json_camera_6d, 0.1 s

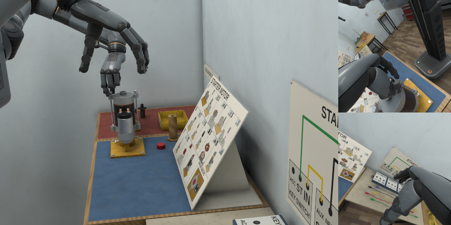R -111 -94 884, 5 95 31, 100 -2 -7, 96, tips 17 -13 122, 29 106 123, 6 107 125, -18 107 121. L -205 -75 1565, 6 95 31, 18 -31 93, 6, tips 17 -30 123, 25 -60 124, 6 -45 64, -13 -42 57. Base. Camera 1461, -5 -95 -31
{"right": {"position": [-0.111, -0.094, 0.884], "rotation": [0.062, -0.308, 0.949, 0.997, -0.024, -0.073], "gripper": 0.096, "thumb": [0.017, -0.013, 0.122], "index": [0.029, 0.106, 0.123], "middle": [0.006, 0.107, 0.125], "ring": [-0.018, 0.107, 0.121]}, "left": {"position": [-0.205, -0.075, 1.565], "rotation": [-0.982, -0.001, 0.186, 0.177, -0.311, 0.934], "gripper": 0.006, "thumb": [0.017, -0.030, 0.123], "index": [0.025, -0.060, 0.124], "middle": [0.006, -0.045, 0.064], "ring": [-0.013, -0.042, 0.057]}, "base": [0.000, 0.000, 0.000]}

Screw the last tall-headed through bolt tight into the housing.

{"right": {"position": [-0.111, -0.094, 0.884], "rotation": [0.062, -0.308, 0.949, 0.997, -0.025, -0.074], "gripper": 0.096, "thumb": [0.017, -0.013, 0.122], "index": [0.029, 0.106, 0.124], "middle": [0.006, 0.107, 0.125], "ring": [-0.018, 0.107, 0.121]}, "left": {"position": [-0.205, -0.075, 1.567], "rotation": [-0.967, 0.134, -0.217, -0.247, -0.281, 0.928], "gripper": 0.006, "thumb": [0.017, -0.030, 0.123], "index": [0.025, -0.060, 0.124], "middle": [0.006, -0.044, 0.066], "ring": [-0.013, -0.041, 0.060]}, "base": [0.000, 0.000, 0.000]}
